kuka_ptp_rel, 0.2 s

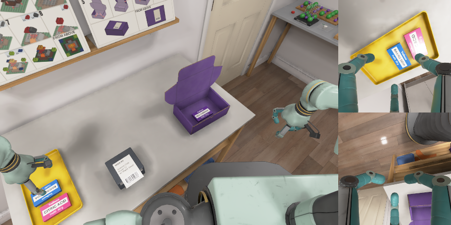R joints 97 59 -103 129 113 -96 19, 399 -267 954, 9 0 -100, 17 98 2, 44, tips 0 -30 132, 26 15 133, -26 15 132. L joints 97 106 -104 91 119 -99 51, 229 675 917, 0 -1 -100, -81 -59 1, 97, tips 0 57 146, 49 -28 147, -49 -29 147. Torso joints 385. Base. Camera -3 224 1624, 59 -4 -80, -3 -100 2

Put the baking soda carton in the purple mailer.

R: PTP_REL {A1 -0.04, A2 0.06, A3 0.02, A4 -0.06, A5 -0.02, A6 0.03, A7 -0.14}
R: GRIP(44.2)
L: PTP_REL {A1 -0.63, A2 0.07, A3 0.49, A4 -1.01, A5 0.21, A6 0.19, A7 -1.22}
